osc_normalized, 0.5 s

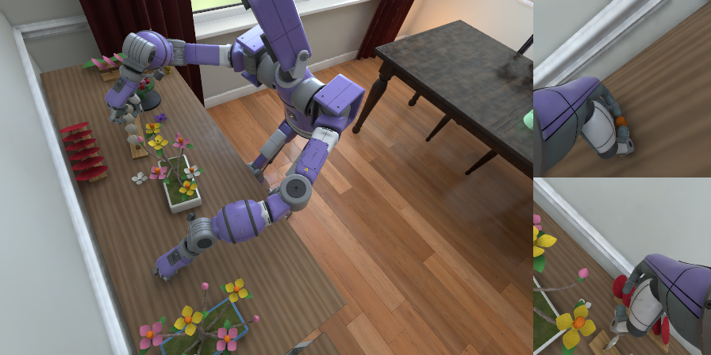R 587 -243 257, 1 0 -100, 100 6 1, 12, tips 17 28 107, 18 66 108, 6 44 74, -10 40 66. L 751 157 -2, 9 -2 -100, -98 20 -9, 9, tips 18 -30 106, 18 -64 108, 6 -43 74, -10 -40 66. Base. Camera 769 477 923, -45 -34 -83, -71 69 11

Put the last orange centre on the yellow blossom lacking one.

[0.000, 0.000, 0.000, 0.000, 0.000, 0.000, 0.76, 0.000, 0.000, 0.000, 0.000, 0.000, 0.000, 0.000, 0.000, 0.000, 0.000, 0.000, 0.000, 0.000, 0.000, 0.000, 0.000, 0.000, 0.000, 0.97, -0.001, -0.033, -0.009, 0.003, 0.033, -0.008, 0.000, 0.000, -0.013, 0.000, 0.000, -0.013, 0.000, 0.000, 0.000]
